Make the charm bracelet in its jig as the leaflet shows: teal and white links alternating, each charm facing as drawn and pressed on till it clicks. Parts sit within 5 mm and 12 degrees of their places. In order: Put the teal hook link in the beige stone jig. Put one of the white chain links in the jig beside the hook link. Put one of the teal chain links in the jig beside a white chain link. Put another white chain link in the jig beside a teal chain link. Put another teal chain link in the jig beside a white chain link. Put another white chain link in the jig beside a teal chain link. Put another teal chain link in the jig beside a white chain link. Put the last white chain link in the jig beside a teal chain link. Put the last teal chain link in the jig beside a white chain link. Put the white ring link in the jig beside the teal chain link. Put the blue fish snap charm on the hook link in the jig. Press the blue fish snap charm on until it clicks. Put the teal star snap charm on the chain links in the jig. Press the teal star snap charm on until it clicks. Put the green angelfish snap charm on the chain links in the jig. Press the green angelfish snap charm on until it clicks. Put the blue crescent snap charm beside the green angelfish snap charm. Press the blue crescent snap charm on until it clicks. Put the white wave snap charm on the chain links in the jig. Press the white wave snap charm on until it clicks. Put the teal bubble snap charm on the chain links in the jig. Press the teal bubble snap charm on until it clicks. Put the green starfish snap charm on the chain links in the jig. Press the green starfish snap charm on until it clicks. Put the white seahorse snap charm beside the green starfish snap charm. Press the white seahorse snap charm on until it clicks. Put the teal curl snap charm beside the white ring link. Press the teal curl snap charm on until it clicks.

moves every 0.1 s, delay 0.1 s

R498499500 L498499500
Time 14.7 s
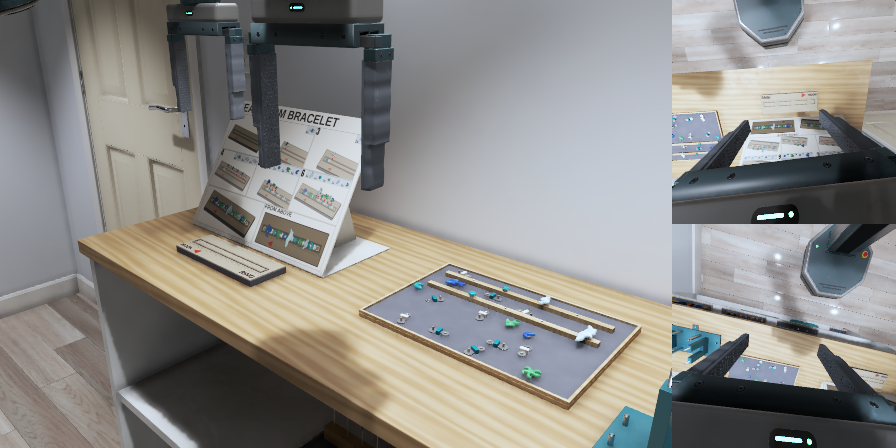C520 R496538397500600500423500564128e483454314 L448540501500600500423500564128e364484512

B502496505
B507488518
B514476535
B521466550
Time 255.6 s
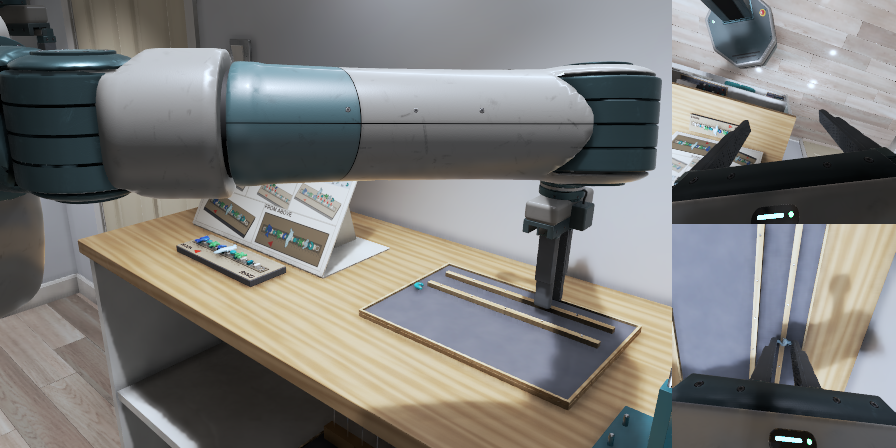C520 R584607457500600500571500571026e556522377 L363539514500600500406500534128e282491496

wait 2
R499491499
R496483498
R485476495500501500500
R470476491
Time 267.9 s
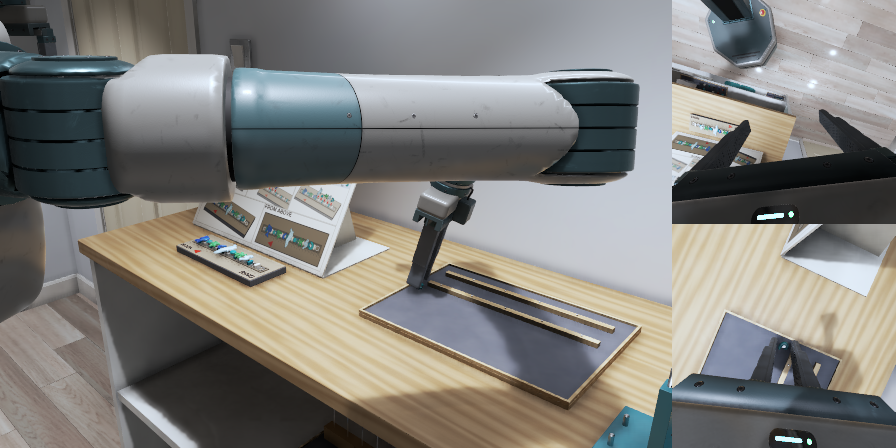C520 R535607476477597513549500587026e556524384 L363539514500600500406500534128e282491496

R498505500
hold
hold
R499500499
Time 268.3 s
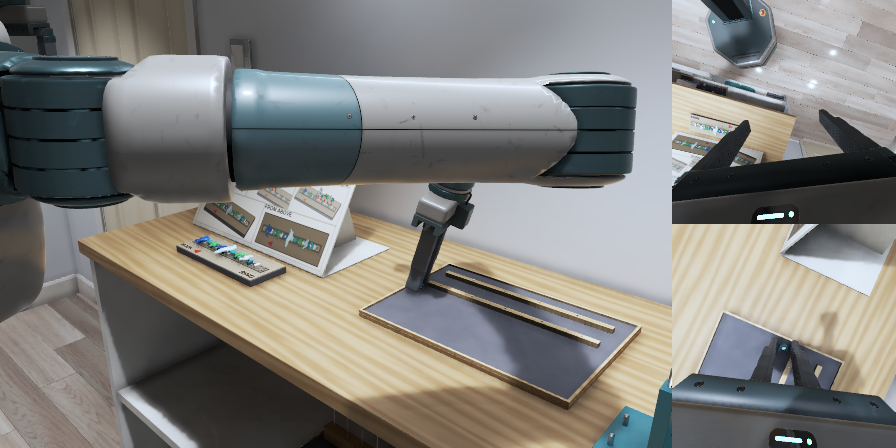C520 R535609476477597513549500587026e555525385 L363539514500600500406500534128e282491496

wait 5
R498499500
hold
hold
hold
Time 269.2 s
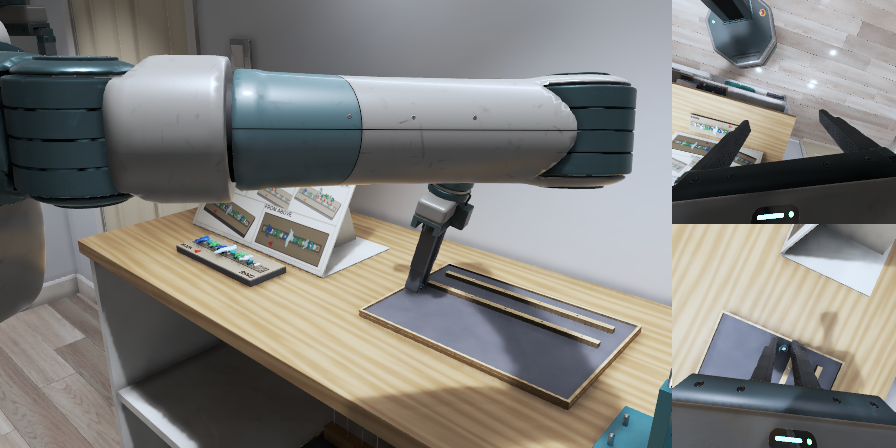C520 R534609477477597513549500587026e555525385 L363539514500600500406500534128e282491496

R499498499500500500474
hold
hold
hold
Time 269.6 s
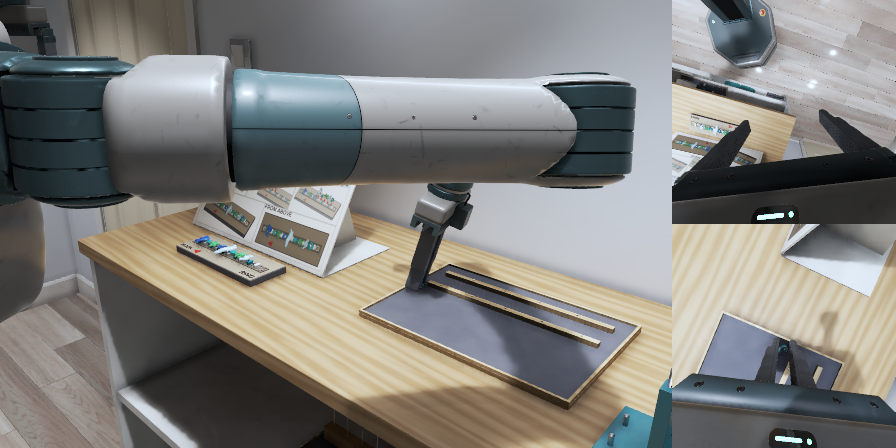C520 R534609477477597513549500587018e555525385 L363539514500600500406500534128e282491496

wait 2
R499490499
R499483498
R496486493
R493496488
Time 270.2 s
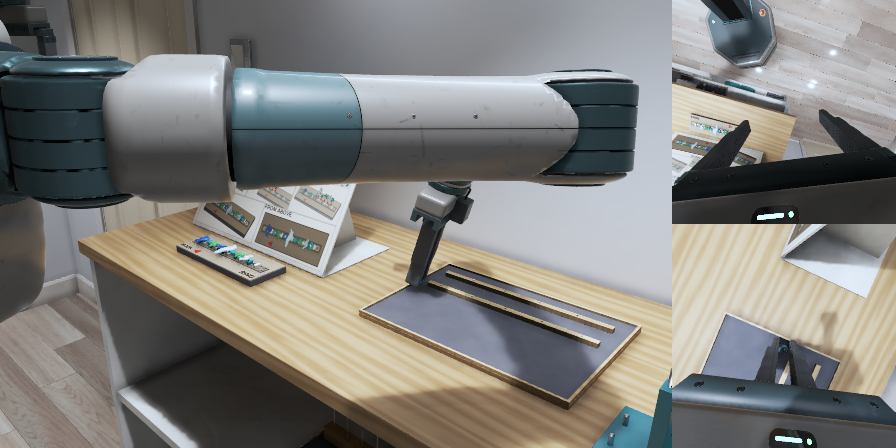C520 R534606476477597513549500587018e556524384 L363539514500600500406500534128e282491496

R493505488500499500500
R495508493
R498508497
R499506499
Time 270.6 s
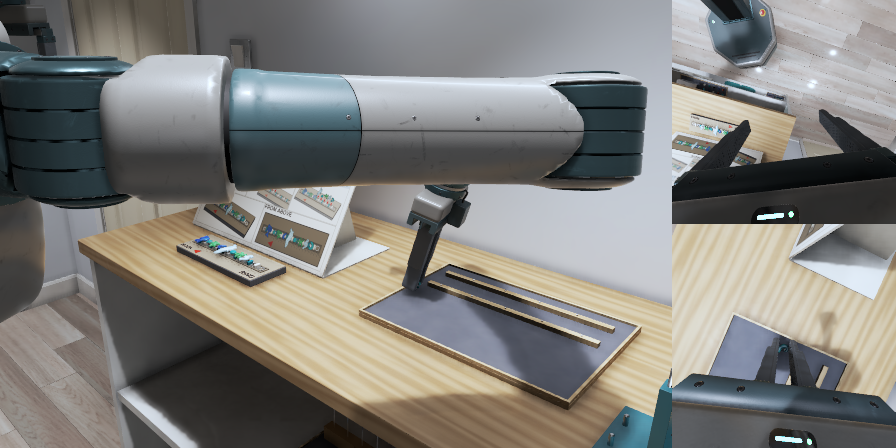C520 R532608473477597513548500588018e556525382 L363539514500600500406500534128e282491496

hold
hold
hold
R499499499500500500510
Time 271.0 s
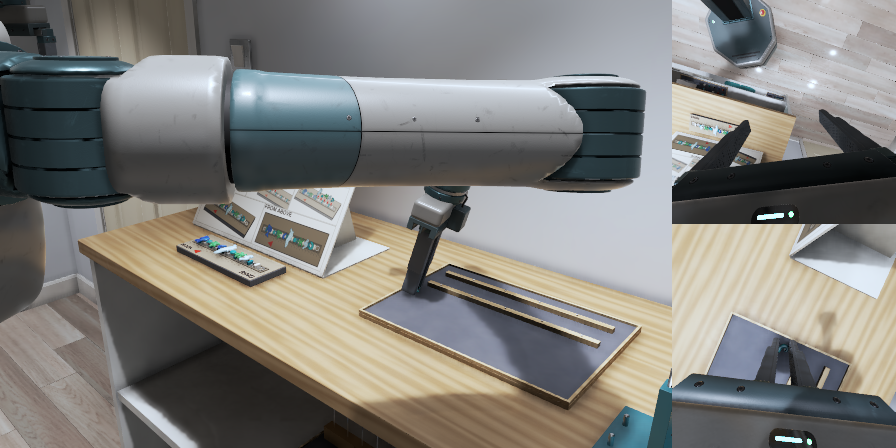C520 R532609473477597513548500588018e556525382 L363539514500600500406500534128e282491496

R499499499500500500508
hold
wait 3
R500491500
R500485500500500499500
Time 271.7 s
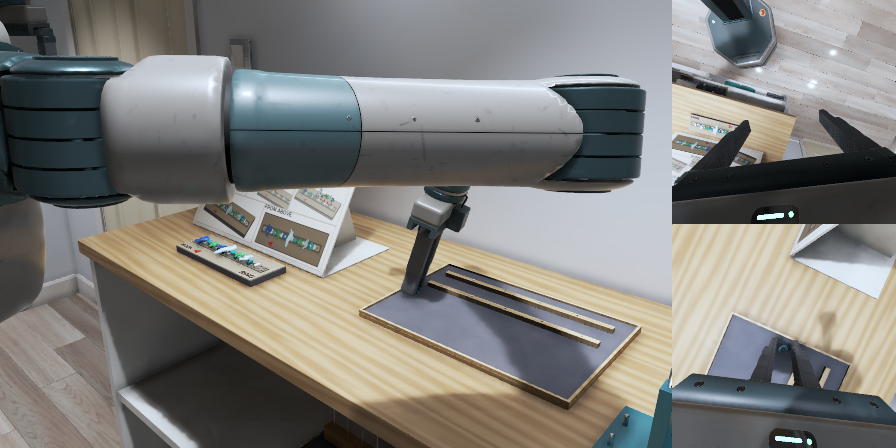C520 R532609473477597512548500588026e556525382 L363539514500600500406500534128e282491496

R500485499498500495500
R499491498495500491500
R499497498494500488500
R500499499493500488500
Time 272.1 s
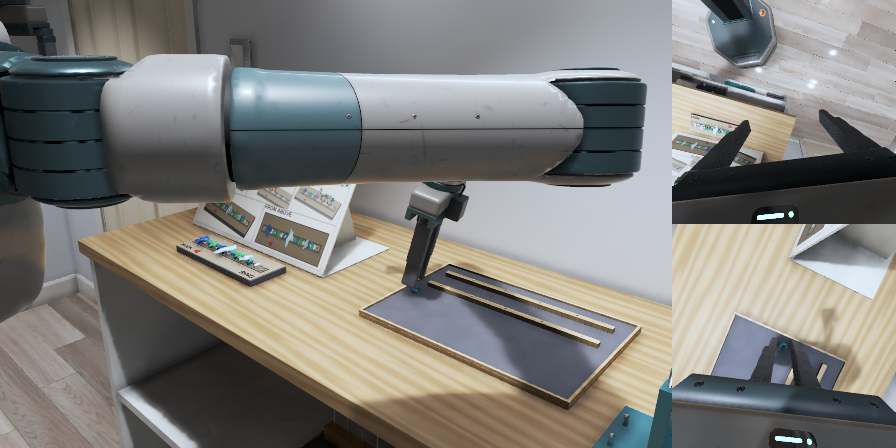C520 R533605473482598510548500587026e556523383 L363539514500600500406500534128e282491496

R501500498493500487500e496492524
R502500498493500488500
R501499498496500491500
hold
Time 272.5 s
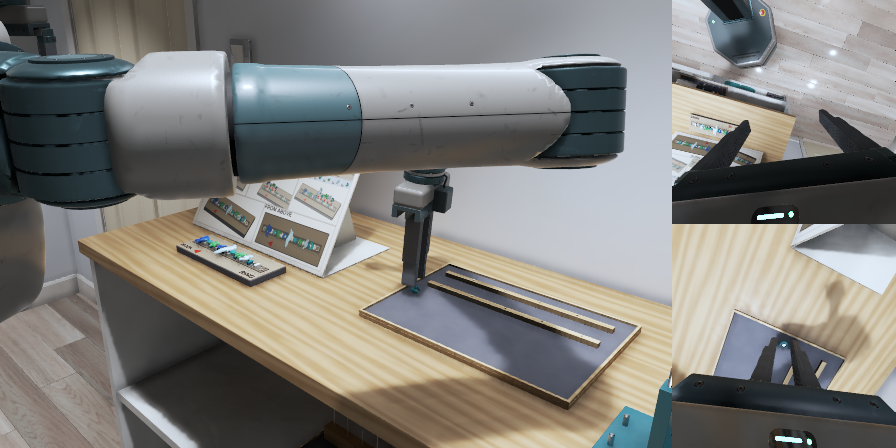C520 R533605473496600502548500588026e555521390 L363539514500600500406500534128e282491496

hold
hold
hold
hold
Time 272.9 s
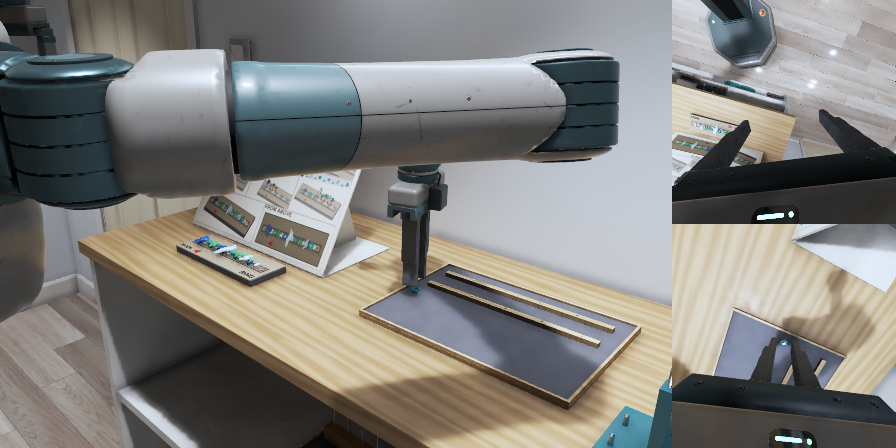C520 R533605472500600500548499587026e554520391 L363539514500600500406500534128e282491496

R500500499
R500501499
R499502498
R499504498
R499505499
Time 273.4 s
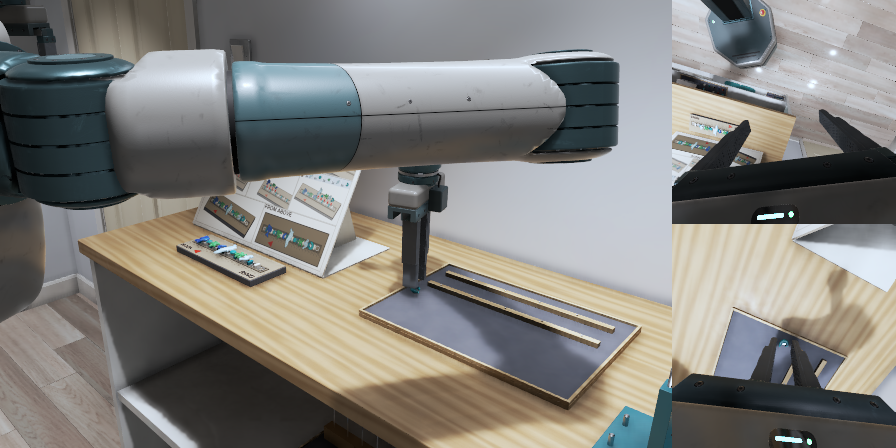C520 R533606472500600500548500587026e554520391 L363539514500600500406500534128e282491496

R500506499
R500506500
R500505499
R499504499
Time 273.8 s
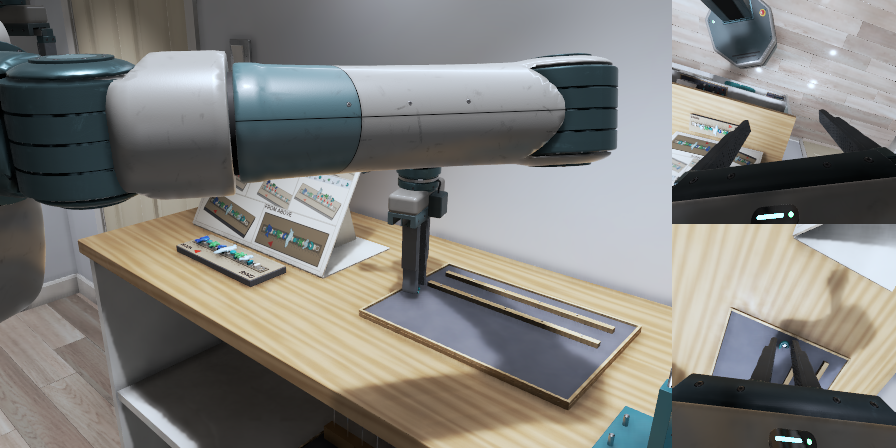C520 R533608472500600500548500587026e554521391 L363539514500600500406500534128e282491496

R499502499
hold
hold
hold
R499499499499500500474
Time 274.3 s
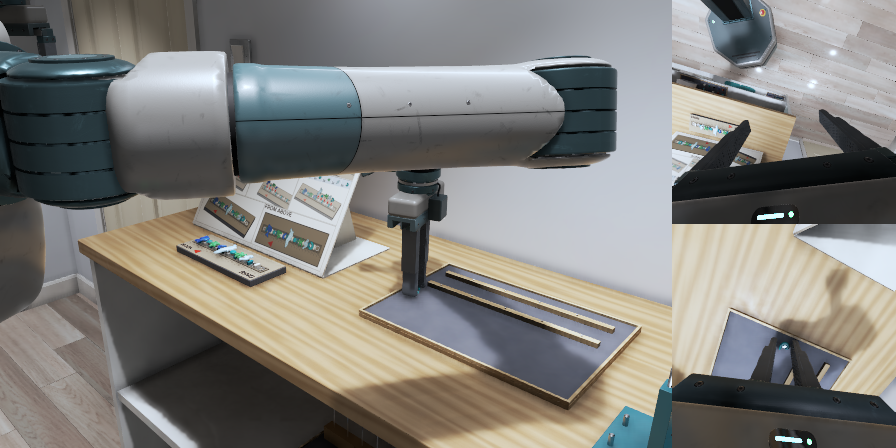C520 R533609472500600500548500587026e554522391 L363539514500600500406500534128e282491496

hold
hold
hold
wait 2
R500491499
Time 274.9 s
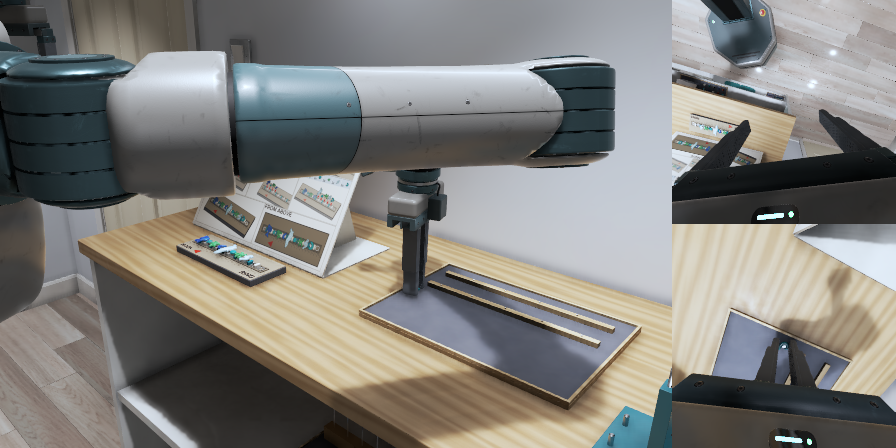C520 R533609472500600499548500587018e554522392 L363539514500600500406500534128e282491496

R499483499501499500500
R492478495501492500500
R483478490500483500500
R471481489500473500500
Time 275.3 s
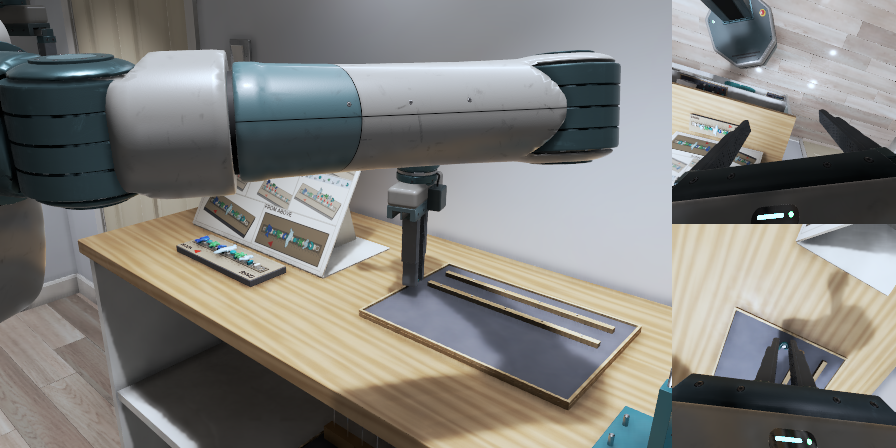C520 R532604471500600500544500590018e554521391 L363539514500600500406500534128e282491496

R461485492499466500500
R455489498499462500500e496493517
R453492502499460500500e494493524
R453495506500459501500
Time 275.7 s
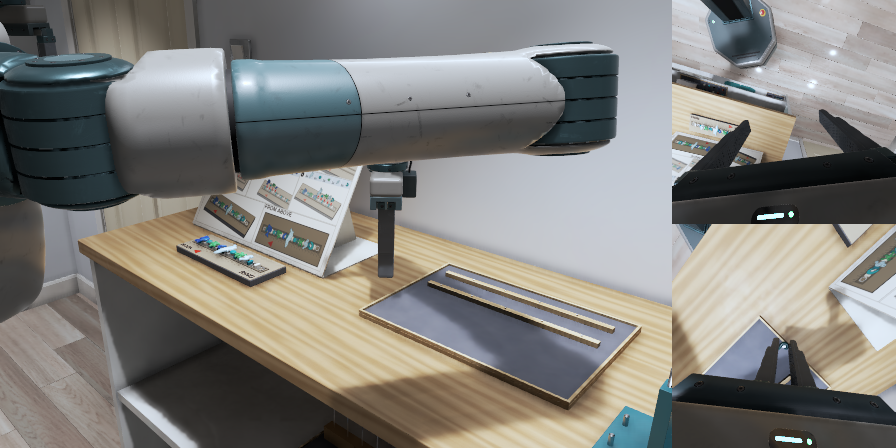C520 R519599469501600500505500600018e554519392 L363539514500600500406500534128e282491496

R453496507500459501500
R453496509500459501500
R454497510500460500500
R454497512500460500500
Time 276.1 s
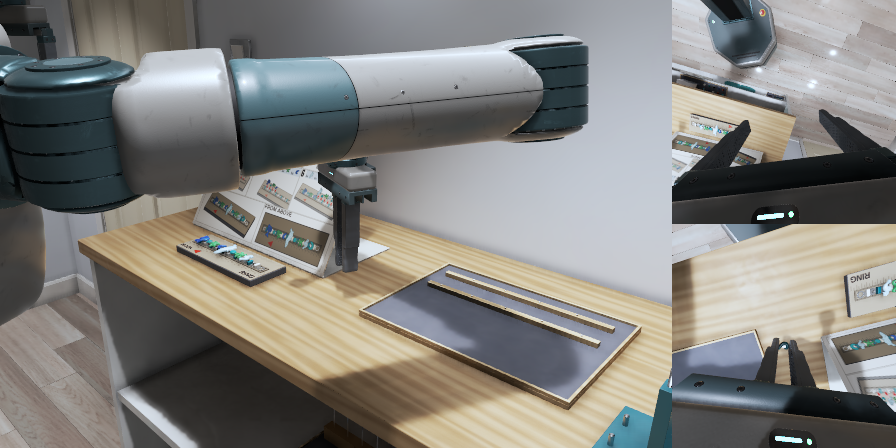C520 R503598473500600500457500590018e551517402 L363539514500600500406500534128e282491496

R454498513500460500500e482497541
R454498514500459501500e480497541
R455499514500459501500e478497541
R456500515500460501500
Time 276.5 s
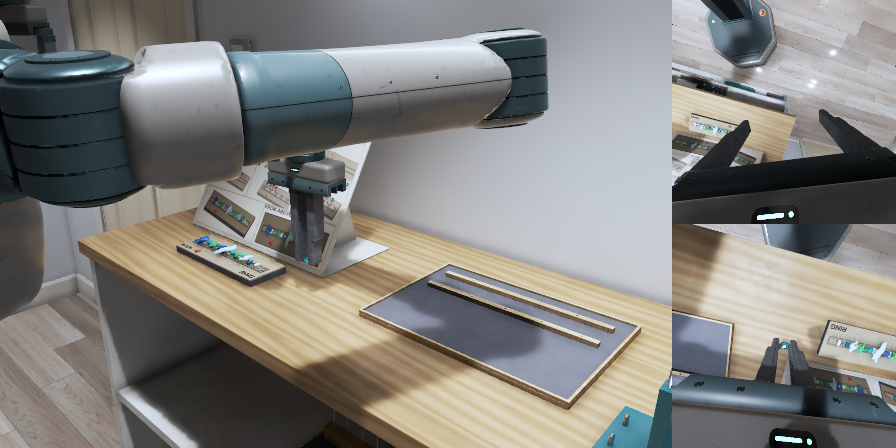C520 R487598478500600500419500559018e546516415 L363539514500600500406500534128e282491496

R457499517501460500500
R457500519501460500500
R458501521501459500500
R461503524500459500500
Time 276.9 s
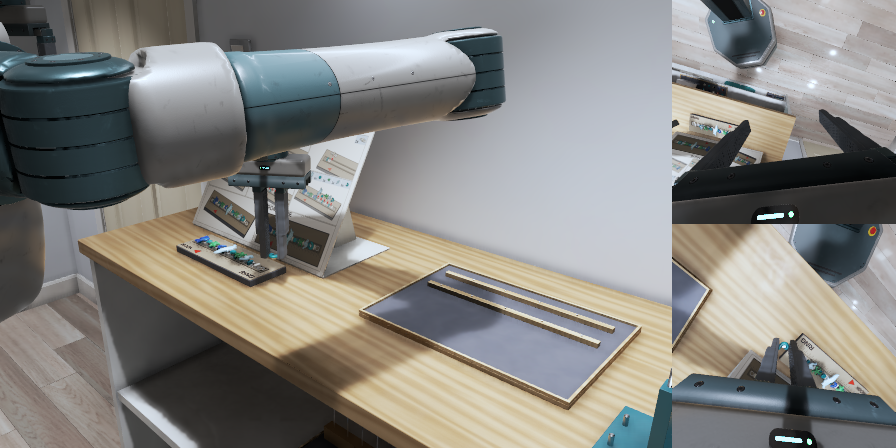C520 R472598484500600500401500514018e538516429 L363539514500600500406500534128e282491496

R467506526500459500500
R479509525501460500500e478505525
R492511522501461500500e484505517
R501510514501468500500
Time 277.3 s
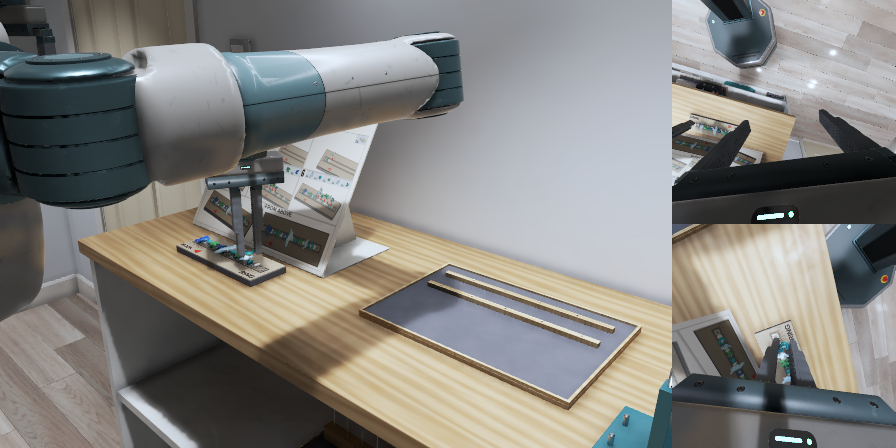C520 R462600493500600499406500466018e528518441 L363540514500600500406500534128e282491496

R504507508500476500500
R504504503501486500500
hold
R501500499
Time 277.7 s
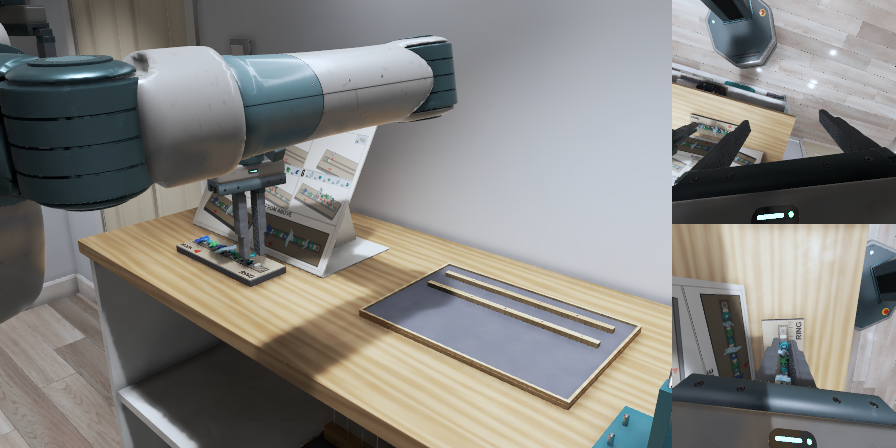C520 R463603497500600500419500442018e526519443 L363539514500600500406500534128e282491496

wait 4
R501499499
hold
hold
R501501498
R501502498
R501504498
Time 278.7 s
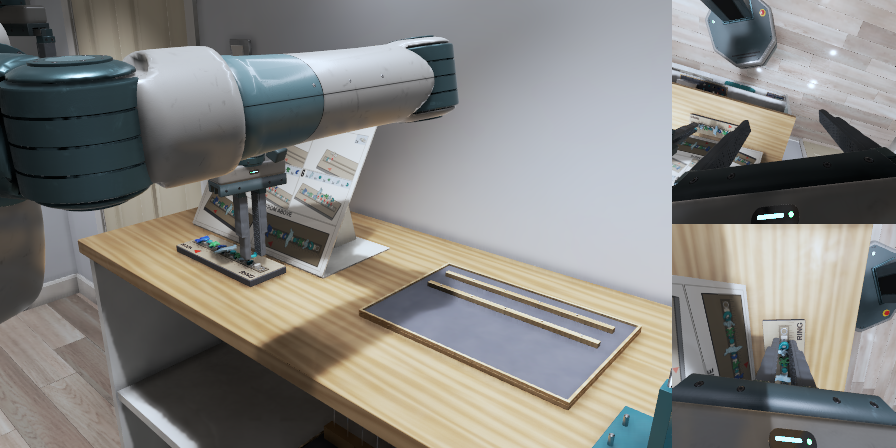C520 R463603497500600500419500441018e527519443 L363540514500600500406500534128e282491496

R500505498
R500505499
R500504499
hold
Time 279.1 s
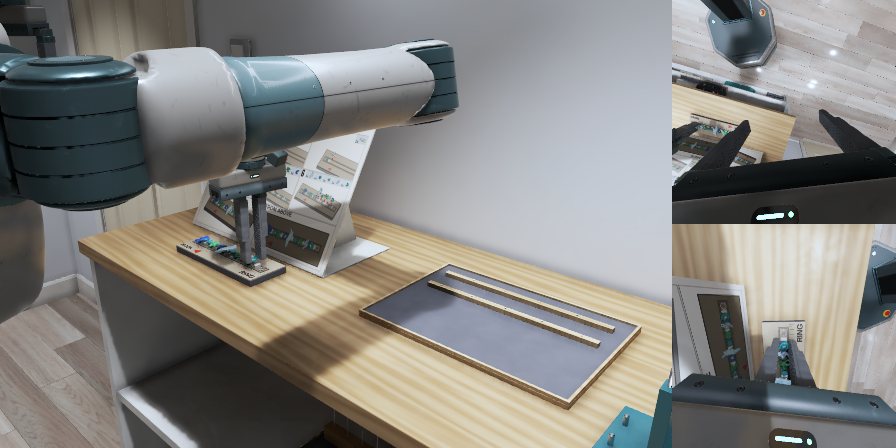C520 R463605496500600500419500441018e527520442 L363540514500600500406500534128e282491496

hold
hold
hold
R500500499500500500510
R500500499500500500508
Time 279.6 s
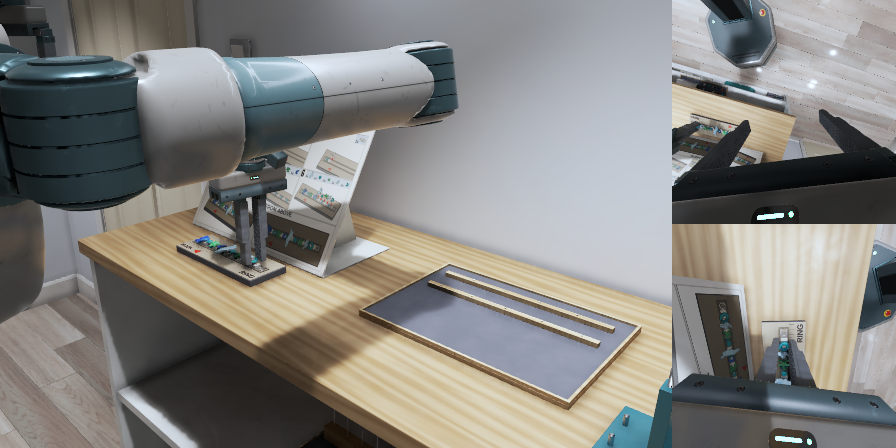C520 R463606496500600500419500441018e527521442 L363540514500600500406500534128e282491496

hold
hold
R501498499
R501495499
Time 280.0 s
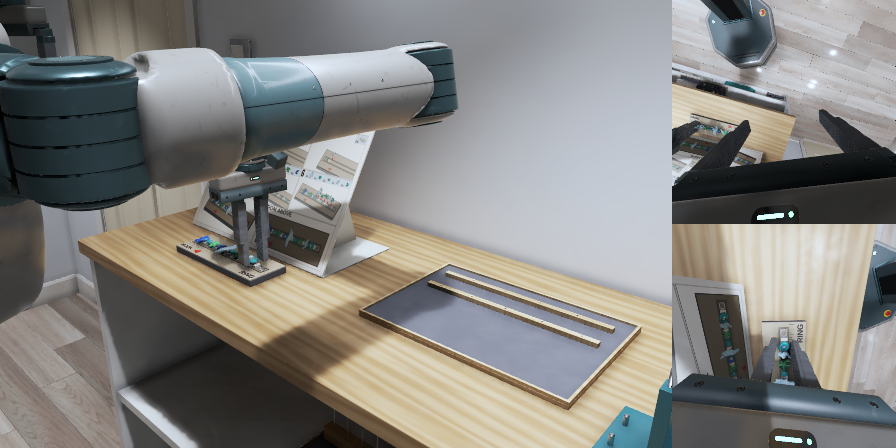C520 R463606496500600500419500441026e527521443 L363540514500600500406500534128e282491496

R500492499
R500493499
hold
hold
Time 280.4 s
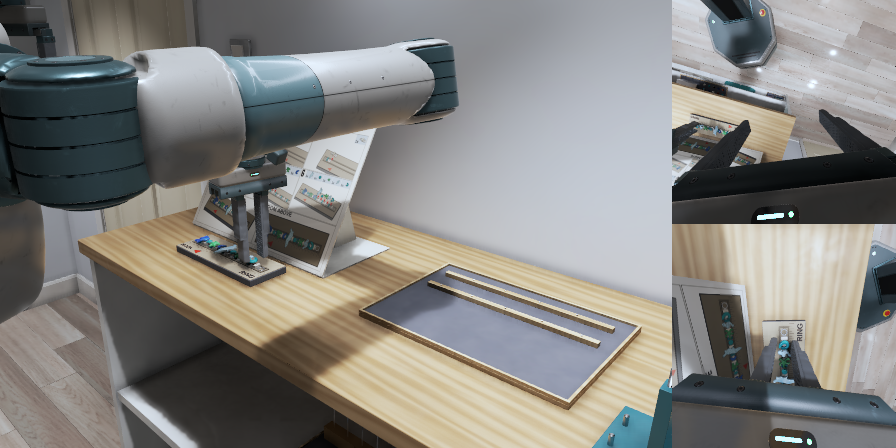C520 R463604496500600500419500441026e527520442 L363540514500600500406500534128e282491496

hold
R501500498500500500474
hold
R501504497
R501508498
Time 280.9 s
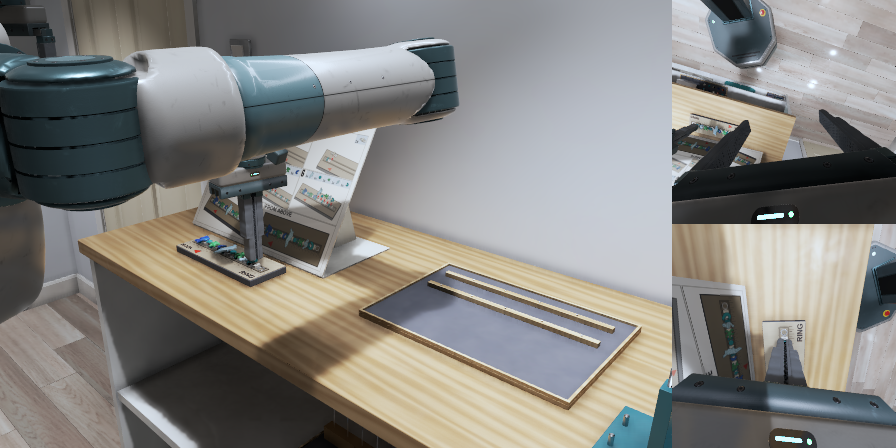C520 R463604496500600500419500441000e527520442 L363540514500600500406500534128e282491496

R500513498
R500516499
R500516499
R501514499
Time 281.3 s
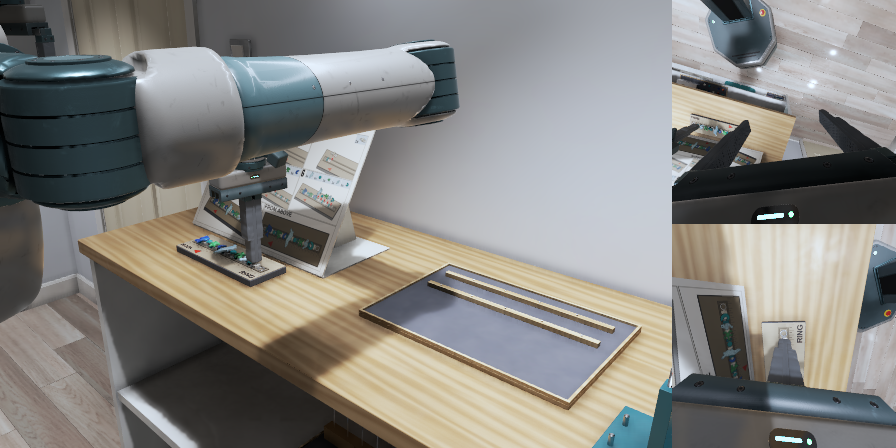C520 R463605496501600501419501441000e527521442 L363539514500600500406500534128e282491496

R501505499
R501497499
R501495499
hold
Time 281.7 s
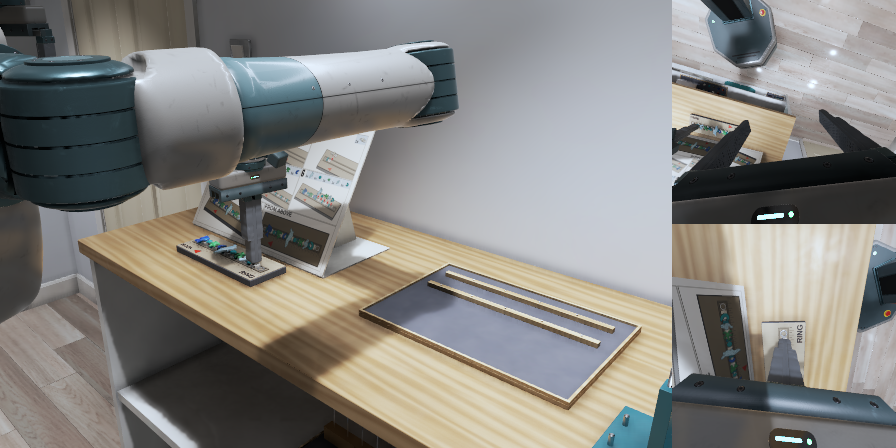C520 R463605496500600500419500441000e527521442 L363540514500600500406500534128e282491496

R500495498
hold
hold
hold
